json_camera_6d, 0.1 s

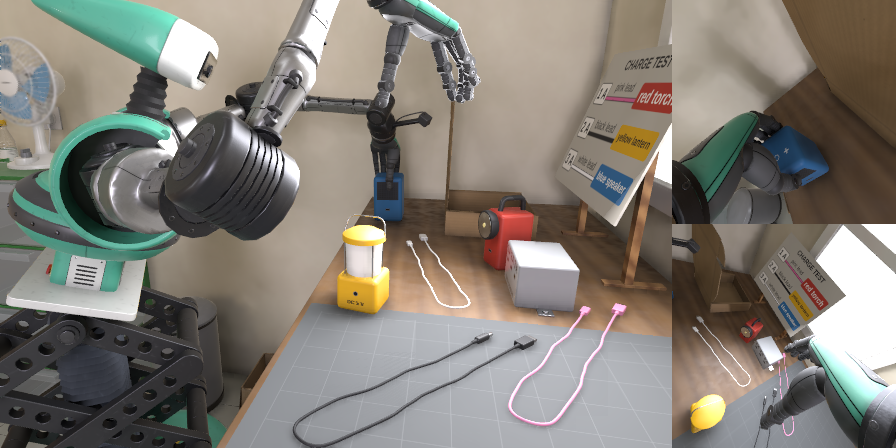R 117 -178 633, 4 94 35, 93 -17 34, 96, tips 15 -12 123, 21 106 124, 4 106 125, -13 107 122, -28 104 102. L 146 -112 1205, 2 95 30, -24 30 -92, 64, tips 15 -8 125, 21 -87 125, 4 -88 125, -12 -88 122, -28 -87 109. Base. Camera 351, -1 -96 -29
{"right": {"position": [0.117, -0.178, 0.633], "rotation": [-0.374, -0.308, 0.875, 0.926, -0.170, 0.337], "gripper": 0.096, "thumb": [0.015, -0.012, 0.123], "index": [0.021, 0.106, 0.124], "middle": [0.004, 0.106, 0.125], "ring": [-0.013, 0.107, 0.122], "little": [-0.028, 0.104, 0.102]}, "left": {"position": [0.146, -0.112, 1.205], "rotation": [0.971, 0.054, -0.231, -0.237, 0.299, -0.925], "gripper": 0.064, "thumb": [0.015, -0.008, 0.125], "index": [0.021, -0.087, 0.125], "middle": [0.004, -0.088, 0.125], "ring": [-0.012, -0.088, 0.122], "little": [-0.028, -0.087, 0.109]}, "base": [0.000, 0.000, 0.000]}

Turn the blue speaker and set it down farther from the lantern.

{"right": {"position": [0.117, -0.178, 0.632], "rotation": [-0.374, -0.308, 0.875, 0.926, -0.170, 0.336], "gripper": 0.096, "thumb": [0.015, -0.012, 0.123], "index": [0.021, 0.106, 0.124], "middle": [0.004, 0.106, 0.125], "ring": [-0.013, 0.107, 0.122], "little": [-0.028, 0.104, 0.102]}, "left": {"position": [0.146, -0.110, 1.206], "rotation": [0.971, 0.054, -0.231, -0.237, 0.299, -0.924], "gripper": 0.050, "thumb": [0.015, -0.042, 0.119], "index": [0.021, -0.070, 0.124], "middle": [0.004, -0.079, 0.124], "ring": [-0.011, -0.083, 0.122], "little": [-0.028, -0.086, 0.110]}, "base": [0.000, 0.000, 0.000]}
